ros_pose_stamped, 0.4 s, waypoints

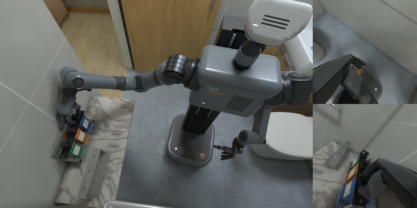R 315 -668 981, 11 -1 -99, 99 -10 11, 23, tips 19 27 123, 25 67 124, 6 66 124, -14 43 57. L 195 138 662, 11 -77 -63, -26 -64 72, 96, tips 17 13 122, 29 -106 123, 6 -107 125, -18 -107 121. Base. Camera 510 -174 1700, -46 -15 -87, -28 96 -2
right_pose: {position: {x: 0.3152, y: -0.6677, z: 0.9805}, orientation: {x: 0.740, y: 0.670, z: 0.036, w: 0.040}}
right_gripper: {position: 0.0229}
right_thumb: {thumb_x: 0.0188, thumb_y: 0.0274, thumb_z: 0.1230}
right_index: {index_x: 0.0254, index_y: 0.0675, index_z: 0.1239}
right_middle: {middle_x: 0.0056, middle_y: 0.0660, middle_z: 0.1235}
right_ring: {ring_x: -0.0135, ring_y: 0.0426, ring_z: 0.0566}
left_pose: {position: {x: 0.1948, y: 0.1384, z: 0.6623}, orientation: {x: 0.899, y: -0.096, z: 0.104, w: 0.414}}
left_gripper: {position: 0.0960}
left_thumb: {thumb_x: 0.0169, thumb_y: 0.0126, thumb_z: 0.1220}
left_index: {index_x: 0.0291, index_y: -0.1060, index_z: 0.1235}
left_middle: {middle_x: 0.0056, middle_y: -0.1069, middle_z: 0.1246}
left_ring: {ring_x: -0.0180, ring_y: -0.1070, ring_z: 0.1210}
base: {forward: 0.0000, left: 0.0000, turn_left: 0.000}

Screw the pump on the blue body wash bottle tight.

right_pose: {position: {x: 0.3159, y: -0.6670, z: 0.9807}, orientation: {x: 0.681, y: 0.730, z: 0.042, w: 0.039}}
right_gripper: {position: 0.0242}
right_thumb: {thumb_x: 0.0188, thumb_y: 0.0261, thumb_z: 0.1230}
right_index: {index_x: 0.0254, index_y: 0.0688, index_z: 0.1242}
right_middle: {middle_x: 0.0056, middle_y: 0.0673, middle_z: 0.1236}
right_ring: {ring_x: -0.0134, ring_y: 0.0426, ring_z: 0.0566}
left_pose: {position: {x: 0.1950, y: 0.1382, z: 0.6622}, orientation: {x: 0.900, y: -0.098, z: 0.107, w: 0.411}}
